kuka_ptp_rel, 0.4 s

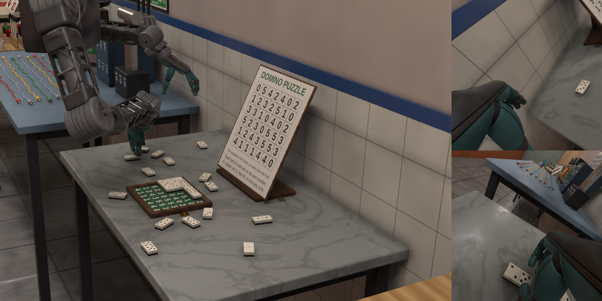R joints 22 30 -80 111 52 -57 -44, 185 41 18, -1 -1 -100, -40 91 0, 18, tips 17 24 106, 17 70 108, 6 44 74, -10 41 66. L joints -58 42 24 144 26 -53 26, 295 352 155, 0 0 -100, -100 0 0, 96, tips 15 12 123, 21 -106 124, 4 -106 125, -13 -107 122. Torso joints 425. Camera 586 -1941 755, -5 94 -34, 100 6 2

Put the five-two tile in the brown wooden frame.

R: PTP_REL {A1 -0.98, A2 -0.02, A3 -0.91, A4 -1.69, A5 -0.51, A6 1.69, A7 -1.51}
